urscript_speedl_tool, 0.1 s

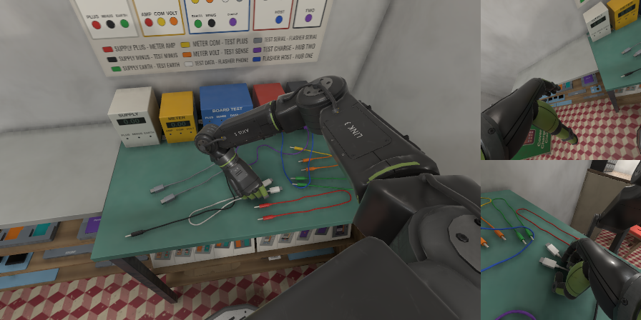R 61 580 384, 39 90 22, 50 -1 -86, 13, tips 17 27 106, 18 66 106, 7 43 74, -10 40 66, -21 39 59. L -435 319 35, 1 100 0, 49 0 -87, 96, tips 15 12 123, 21 -106 124, 4 -106 125, -13 -107 122, -28 -104 102. Base. Head -29 49. Camera 577, 0 76 65, 100 0 0

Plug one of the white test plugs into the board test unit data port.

speedl(in_tool([0.051, -0.006, 0.028, 0.00, 0.00, 0.00]), a=5) # right
rq_move(219) # right
set_thumb([0.000, 0.000, 0.000]) # right
set_index([0.000, 0.000, 0.000]) # right
set_middle([0.000, 0.000, 0.000]) # right
set_ring([0.000, 0.000, 0.000]) # right
set_little([0.000, 0.000, 0.000]) # right
speedl(in_tool([0.005, -0.002, -0.001, 0.00, 0.00, 0.00]), a=5) # left
rq_move(0) # left
set_thumb([0.000, 0.000, 0.000]) # left
set_index([0.000, 0.000, 0.000]) # left
set_middle([0.000, 0.000, 0.000]) # left
set_ring([0.000, 0.000, 0.000]) # left
set_little([0.000, 0.000, 0.000]) # left
set_base([-0.003, 0.001, 0.00])
set_head([0.00, 0.00])
